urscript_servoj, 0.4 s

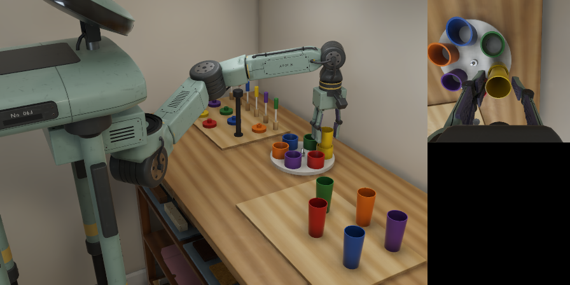R joints -41 105 84 73 -103 -100 -115, 823 29 93, 0 0 -100, 99 -17 0, 52. Torso joints 611. Base. Camera -38 -1025 747, 37 81 -45, 90 -43 -3
servoj([-0.7115, 1.8411, 1.4687, 1.2742, -1.8015, -1.7433, -1.9987])
rq_move(144)
set_torso([0.611])
set_base([0.000, 0.000, 0.0000])

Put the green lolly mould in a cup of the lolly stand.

servoj([-0.6852, 1.9208, 1.4152, 1.2273, -1.8569, -1.8251, -1.9965])
rq_move(131)
